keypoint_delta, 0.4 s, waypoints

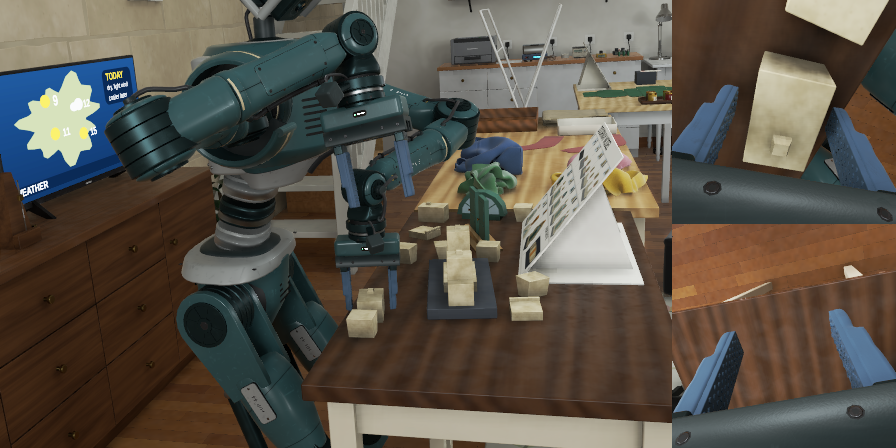R 42 232 1009, 13 96 -23, -95 19 24, 66. L 26 495 1297, 0 100 0, -100 0 10, 66. Base. Camera 522, -2 26 97, 100 7 0

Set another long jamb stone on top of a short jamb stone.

R500500500 L500503500531500497469500503
